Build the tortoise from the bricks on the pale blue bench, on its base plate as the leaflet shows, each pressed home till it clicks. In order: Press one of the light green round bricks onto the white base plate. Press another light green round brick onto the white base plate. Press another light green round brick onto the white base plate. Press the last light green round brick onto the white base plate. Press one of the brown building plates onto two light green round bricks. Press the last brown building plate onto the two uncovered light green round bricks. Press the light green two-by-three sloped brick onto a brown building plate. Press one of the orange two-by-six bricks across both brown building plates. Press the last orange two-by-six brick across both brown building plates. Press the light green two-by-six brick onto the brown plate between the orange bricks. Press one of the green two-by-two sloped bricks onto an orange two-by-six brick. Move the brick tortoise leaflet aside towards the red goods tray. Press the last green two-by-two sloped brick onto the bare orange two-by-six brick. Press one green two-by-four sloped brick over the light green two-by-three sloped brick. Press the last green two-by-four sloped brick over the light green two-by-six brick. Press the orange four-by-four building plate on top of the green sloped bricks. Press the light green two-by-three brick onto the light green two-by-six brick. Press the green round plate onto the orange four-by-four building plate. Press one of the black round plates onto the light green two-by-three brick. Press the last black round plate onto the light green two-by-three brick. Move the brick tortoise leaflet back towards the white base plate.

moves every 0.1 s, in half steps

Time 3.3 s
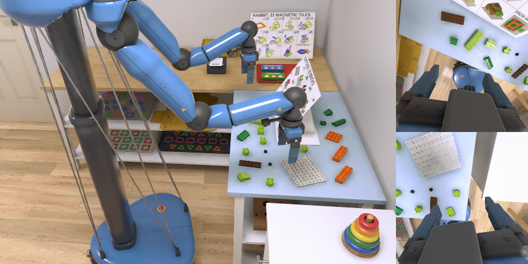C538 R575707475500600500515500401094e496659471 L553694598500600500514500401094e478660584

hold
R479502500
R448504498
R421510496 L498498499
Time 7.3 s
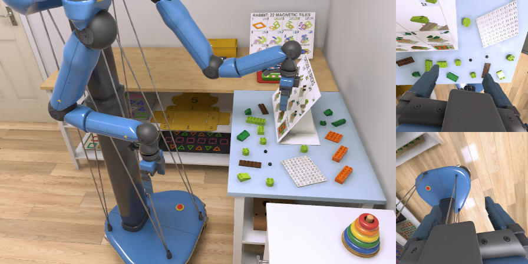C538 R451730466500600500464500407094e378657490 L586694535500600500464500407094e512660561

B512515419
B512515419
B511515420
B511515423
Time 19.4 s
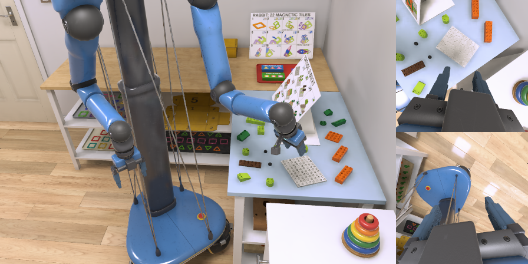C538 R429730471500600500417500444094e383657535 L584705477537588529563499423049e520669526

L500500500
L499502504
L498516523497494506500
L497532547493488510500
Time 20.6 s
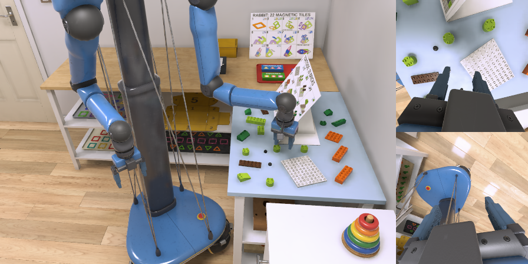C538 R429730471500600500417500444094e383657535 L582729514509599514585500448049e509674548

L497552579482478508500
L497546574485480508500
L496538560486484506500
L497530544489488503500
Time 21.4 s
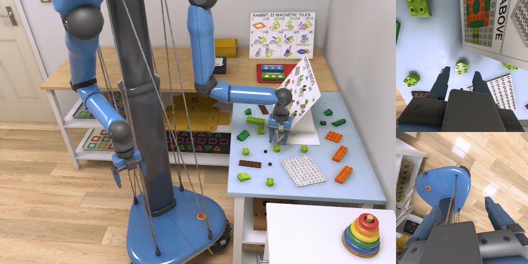C538 R429730471500600500417500444094e383657535 L581742533500600500593499464049e504674551

hold
L499526499500504500500
L499550499500506500500
L499546499
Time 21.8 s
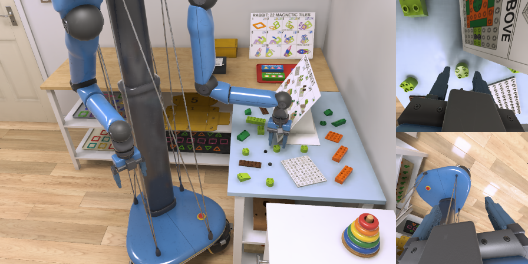C538 R429730471500600500417500444094e383657535 L581747533500600499592500462049e504674551

L501530499
L500516500
hold
hold
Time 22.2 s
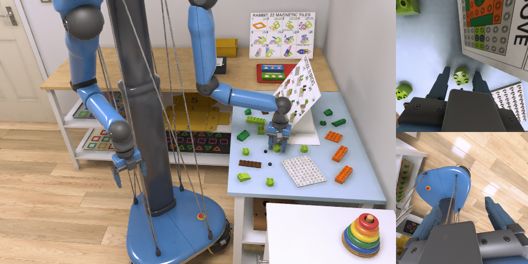C538 R429730471500600500417500444094e383657535 L581752533500600499592500462049e505674551

L500498500500500500460
L500500500500500500460
L500500500500500500460
hold
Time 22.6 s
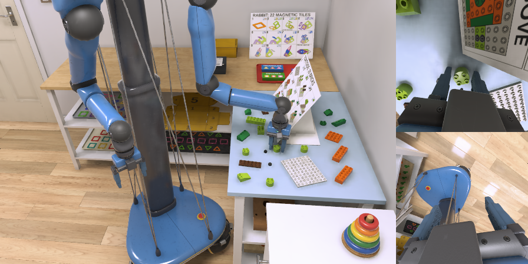C538 R429730471500600500417500444094e383657535 L581752533500600499592500462037e505674551

L500498500500500500460
L500498500500500500469
L500494500
L501470496
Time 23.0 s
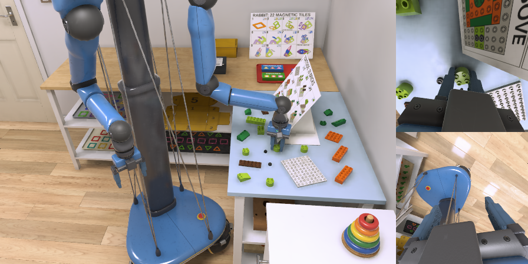C538 R429730471500600500417500444094e383657535 L581750533500600499592499462030e505674551

L505448486
L517452453500498500500
L527468418500494500500
L533486400500494500500
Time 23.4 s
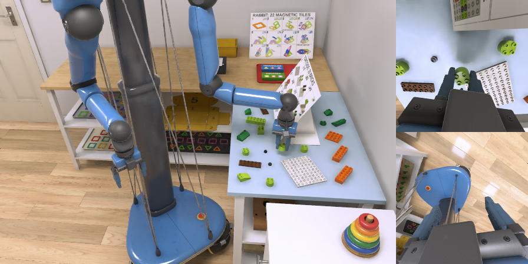C538 R429730471500600500417500444094e383657535 L585741520501600500593499464030e509674550

L536496397500494500500
L537500395499492501500
L536500397497492500500
L532502401499494499500
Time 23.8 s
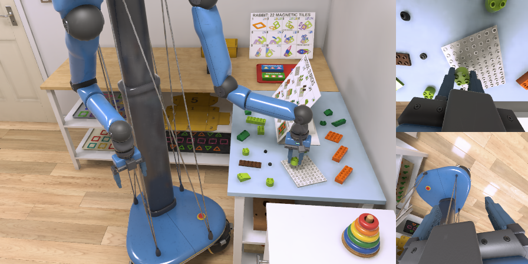C538 R429730471500600500417500444094e383657535 L593742498500600500595500469030e524672540

L529506410499494499500
L522516433
L513524460500498500500
L505518483
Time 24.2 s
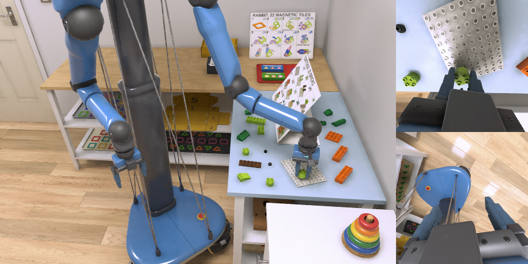C538 R429730471500600500417500444094e383657535 L597746485500600500596500472030e534667530

L503506494
L500502500
hold
hold
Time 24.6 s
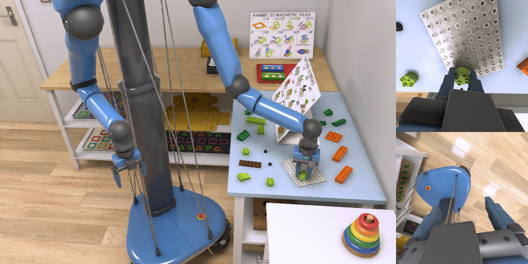C538 R429730471500600500417500444094e383657535 L597746484501600500596499472030e534667530

L500508500497500500500
L499516501
L497516503
L499512501
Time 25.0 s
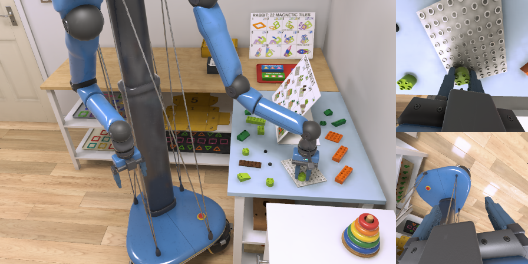C538 R429730471500600500417500444094e383657535 L597749485500600499596499472030e534667530

L500518500501498501500
L499524501
L499524501501500501500
hold
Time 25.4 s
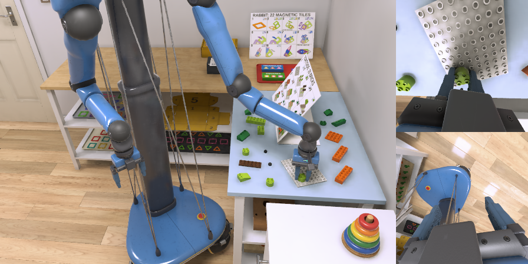C538 R429730472500600500417500444094e383657535 L597750484500600499596500472030e536665528

hold
hold
L499510501500500500500
L499502501500500500510
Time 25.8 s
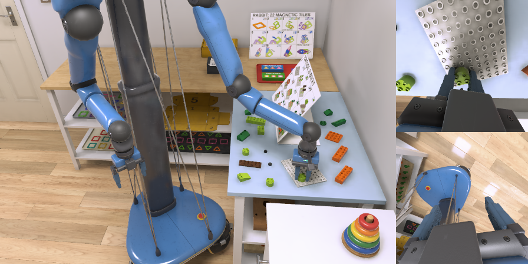C538 R429730471500600500417500444094e383657535 L597750484500600499596500472030e536666529

L499500501500500500509
hold
hold
L500494500
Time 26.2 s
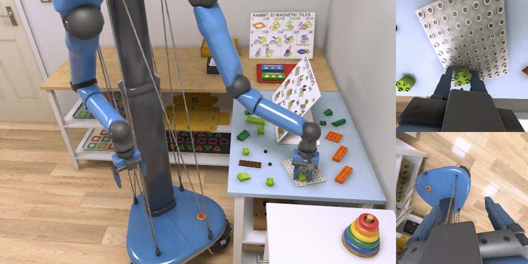C538 R429730471500600500417500444094e383657535 L597750485500600499596500472039e535666529

L499474499
L490458499500504500500
L460462496500512500500
L430474493500522500511
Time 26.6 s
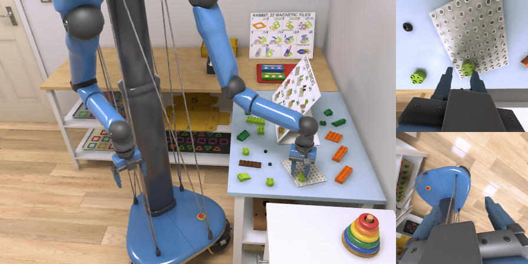C538 R429730471500600500417500444094e383657535 L591743484500600499594499467039e530668532

L415486492500526500500
L411494491500526500500
L418500492501526501500
L428502493501524501500
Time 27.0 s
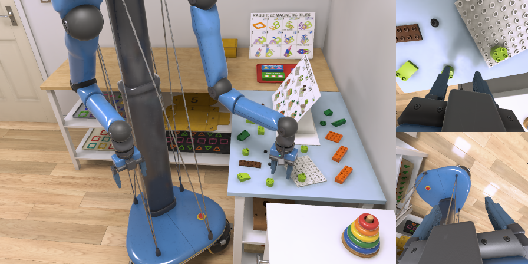C538 R429730471500600500417500444094e383657535 L573741482501600500586499449050e518672538

L439502492500518500500
L453500495500514500500
L474500498
hold
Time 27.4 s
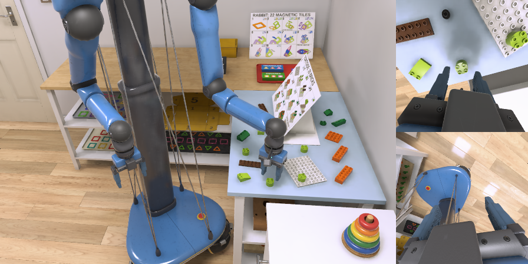C538 R429730471500600500417500444094e383657535 L565741481501600500581499441050e513674542

hold
hold
L500528500
L497552500
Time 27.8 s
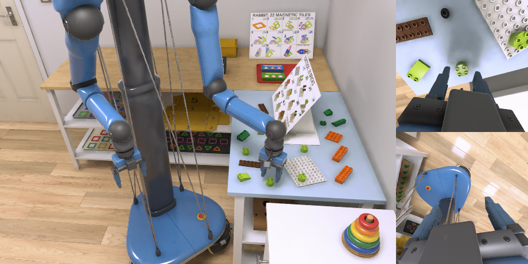C538 R429730471500600500417500444094e383657535 L564746481500600500581500442050e513674542

L497548500
L500530500
L501514499
hold
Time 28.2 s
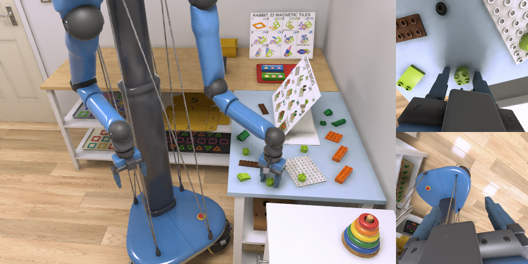C538 R429730471500600500417500444094e383657535 L564752481501600500581499442050e514673540

hold
L499500501500502500460
L499500501500502500460
L500500500500500500460
L500498500500500500460
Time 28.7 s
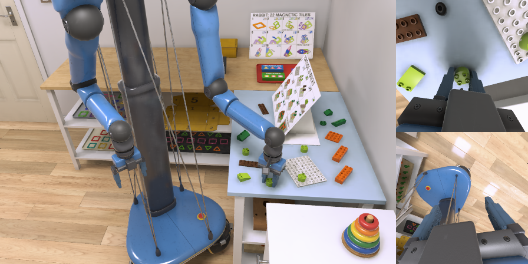C538 R429730471500600500417500444094e383657535 L564752481501600500581499441033e514673540

hold
L500500500
L500496500
L506472500500498500500
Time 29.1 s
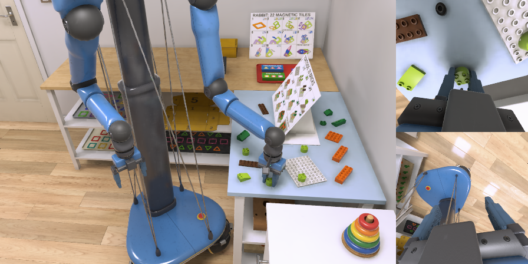C538 R429730471500600500417500444094e383657535 L564751481500600500581499441030e514673541

L514448502500496500500
L546448507501490501500
L580464511501484501500
L600478513500480500500
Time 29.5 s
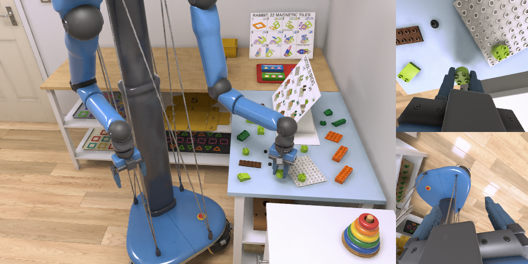C538 R429730471500600500417500444094e383657535 L577741483500600500586500449030e518673538

L604486515500480500500
L602488516500480500500
L602490516501480499500
L598492515501480499500
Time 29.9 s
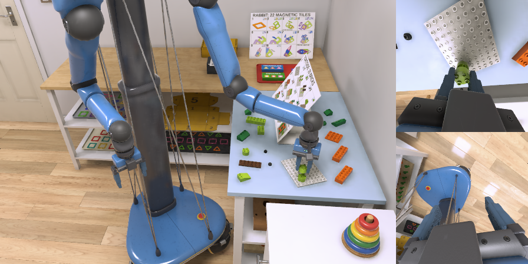C538 R429730471500600500417500444094e383657535 L600739486500600500593500463030e533668531

L588496514500482497500
L564510510499486499500
L538520506500492500500
L519514504500496500500
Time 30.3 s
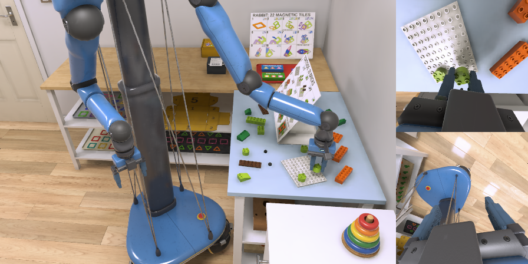C538 R429730471500600500417500444094e383657535 L612741488500600500596500471030e545661527

L507506501
hold
hold
hold
hold
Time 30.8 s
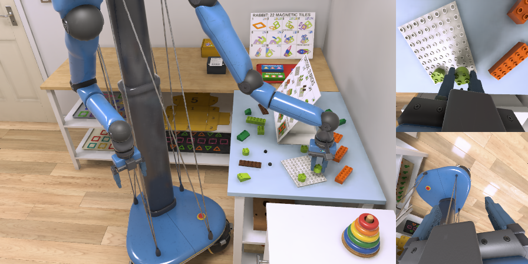C538 R429730471500600500417500444094e383657535 L612742488500600500596500471030e546661527

L500518500
L499534499500498500500
L500530497
L500520500
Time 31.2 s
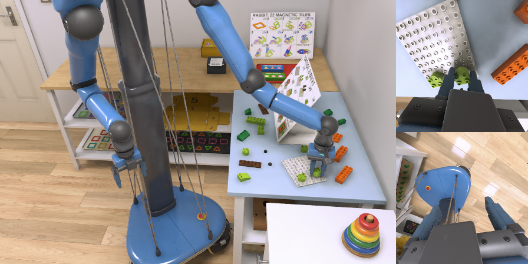C538 R429730471500600500417500444094e383657535 L612747488500600500596500472030e548659526

L500512500
L500510500
L500518500
L499524501501500501500
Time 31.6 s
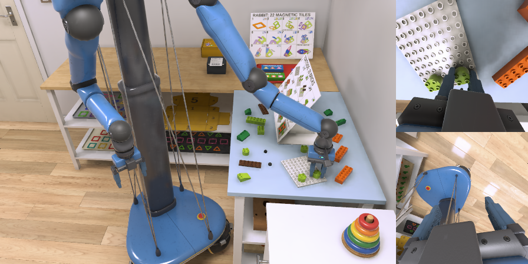C538 R429730471500600500417500444094e383657535 L613750488500600500596500472030e550657525

L499522501
hold
L497520503
hold
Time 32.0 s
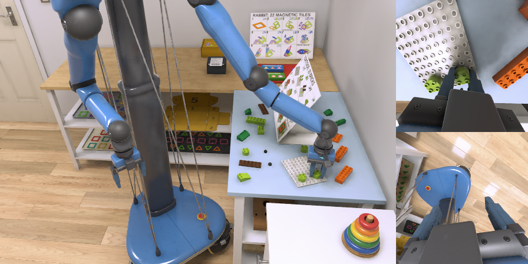C538 R429730472500600500417500444094e383657535 L613750488500600500596500472030e552656524

L497518503
L499510501
L499502501500500500510
L499500501500500500509
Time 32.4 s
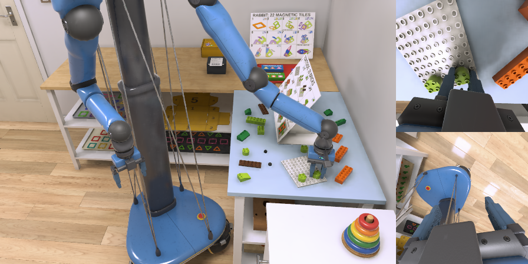C538 R429730471500600500417500444094e383657535 L613750488500600500596500472030e550658525

hold
hold
hold
hold
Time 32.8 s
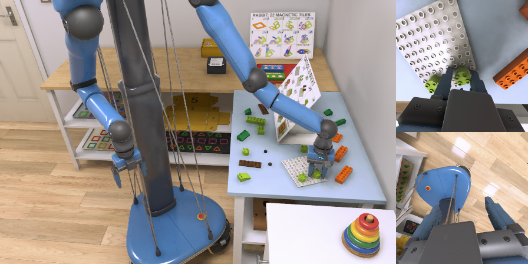C538 R429730471500600500417500444094e383657535 L612750488500600500596500472039e550658525

L500494500
L500470506501500499500
L499450518504498498511
L498456555510494498500
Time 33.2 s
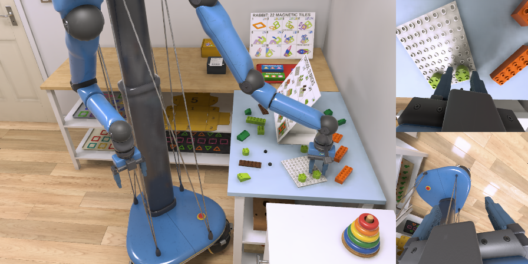C538 R429730471500600500417500444094e383657535 L613744490501600501596500473039e546661527

L496476592514490497500
L494492612518488495500
L496498616520488496500
L498498610520488496500
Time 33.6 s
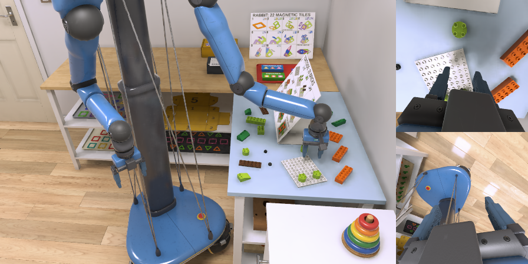C538 R429730471500600500417500444094e383657535 L612741512503599513598499481050e539666536

L498500602518488498500
L497500585515490498500
L497498565513492498500
L497500535
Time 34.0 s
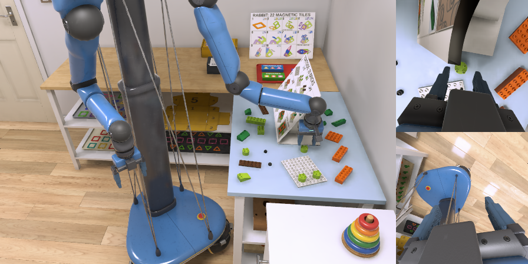C538 R429730471500600500417500444094e383657535 L611741530503597524599499488050e535669541

L500500511
hold
hold
L500526500
